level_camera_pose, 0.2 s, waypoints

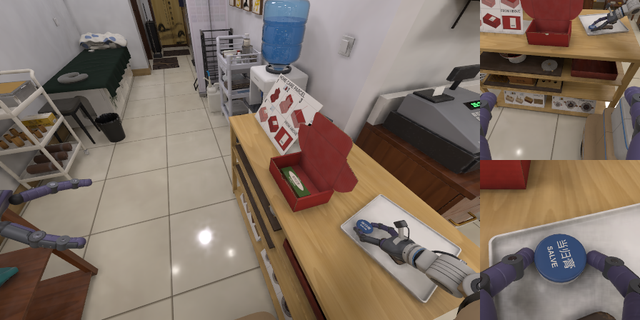R 445 633 329, -19 57 80, 97 0 23, 52, tips 0 -34 146, 0 34 147. L -308 320 205, 79 47 39, 44 -1 -90, 126, tips 0 75 146, 0 -74 147. Base. Camera 654, 0 68 73, 100 0 0
R611658332481557580597500523052t500500500i500500500 L423580301579547539544499410126t500500500i500500500 B500500500

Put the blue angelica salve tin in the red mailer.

R611658332481557580597500523034t500511498i500484497
